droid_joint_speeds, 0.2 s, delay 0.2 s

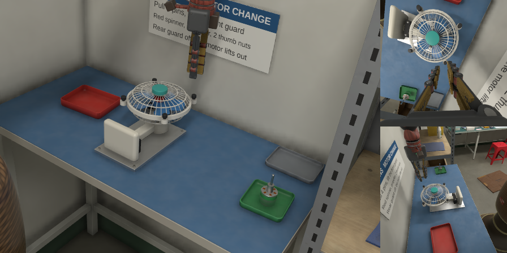R joints 2 35 16 70 1 58 54, 745 -19 1006, 1 1 -100, 83 56 1, 22. Torso joints 244. Base. Camera -123 -788 1565, 63 56 -54, 70 -71 9

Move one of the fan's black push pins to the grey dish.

[0.00, 0.16, 0.06, -0.07, 0.00, -0.15, -0.02, 0.84, 0.000, 0.000, 0.000, 0.00]
